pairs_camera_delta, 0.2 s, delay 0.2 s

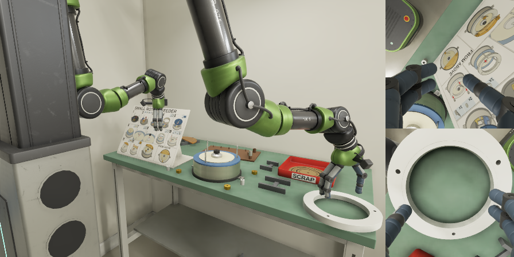R 465 193 715, 0 98 20, -99 3 -15, 100, tips 0 -59 145, 12 58 147, -12 58 147. L -161 -9 1113, 0 98 20, 3 -20 98, 34, tips 0 26 145, 12 -25 147, -12 -25 147. Base. Camera 409, -1 -98 -20

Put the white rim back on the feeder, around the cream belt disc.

R: position x=-1 y=+14 z=+3 rotation rx=+0.1 ry=+0.6 rz=-0.3 grip=+1 thumb thumb_x=+0 thumb_y=-1 thumb_z=+0 index index_x=+0 index_y=+0 index_z=+0 middle middle_x=+0 middle_y=-1 middle_z=+0 | L: position x=+0 y=+0 z=+0 grip=-1 thumb thumb_x=+0 thumb_y=+0 thumb_z=+0 index index_x=+0 index_y=+0 index_z=+0 middle middle_x=+0 middle_y=-1 middle_z=+0 | base forward=+0 left=+0 turn_left=+0.0
